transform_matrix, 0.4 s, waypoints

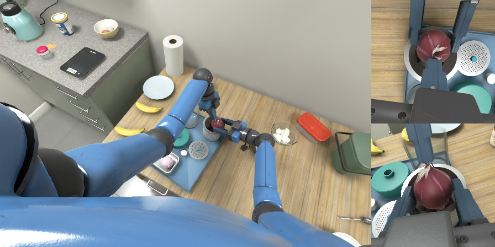R 557 -32 136, 36 85 -38, 92 -39 0, 56. L 574 11 176, -14 -34 -93, -92 39 -1, 0. Base. Camera 94 17 917, 48 13 -87, 26 -97 0
right matrix: 0.153 0.919 0.364 0.557 0.349 -0.395 0.850 -0.032 0.925 -0.003 -0.381 0.136; gripper: 0.056
left matrix: -0.368 -0.919 -0.140 0.574 -0.854 0.394 -0.340 0.011 0.368 -0.005 -0.930 0.176; gripper: 0.000
base: 0.000 0.000 0.000

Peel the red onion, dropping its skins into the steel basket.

right matrix: 0.146 0.920 0.363 0.557 0.344 -0.391 0.854 -0.031 0.928 0.000 -0.373 0.139; gripper: 0.046
left matrix: -0.370 -0.918 -0.139 0.575 -0.854 0.396 -0.337 0.009 0.364 -0.006 -0.931 0.174; gripper: 0.040
base: 0.000 0.001 0.000
